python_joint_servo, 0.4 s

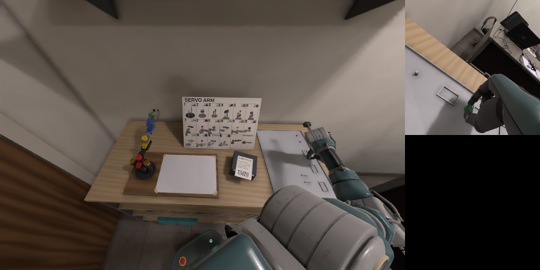R joints 148 131 -138 75 20 -81 88, 159 -744 41, 1 0 -100, -52 -86 0, 3, tips 15 33 124, 16 58 125, 7 44 68, -9 40 60, -20 39 55. Torso joints 768. Base. Head -29 50. Camera 117 -44 686, 56 -31 -77, -49 -87 0
arm.servo_j([2.580, 2.279, -2.405, 1.314, 0.341, -1.405, 1.539])
arm.gripper.move(0.003)
arm.move_thumb(0.015, 0.033, 0.124)
arm.move_index(0.016, 0.058, 0.125)
arm.move_middle(0.007, 0.044, 0.068)
arm.move_ring(-0.009, 0.040, 0.060)
arm.move_little(-0.020, 0.039, 0.055)
torso.move(0.768)
base.move(0.000, 0.000, 0.000)
head.move(-0.507, 0.871)

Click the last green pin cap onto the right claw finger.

arm.servo_j([2.574, 2.279, -2.399, 1.323, 0.345, -1.411, 1.535])
arm.gripper.move(0.000)
arm.move_thumb(0.016, 0.043, 0.120)
arm.move_index(0.018, 0.048, 0.121)
arm.move_middle(0.007, 0.044, 0.065)
arm.move_ring(-0.010, 0.041, 0.057)
arm.move_little(-0.020, 0.039, 0.052)
head.move(-0.506, 0.872)
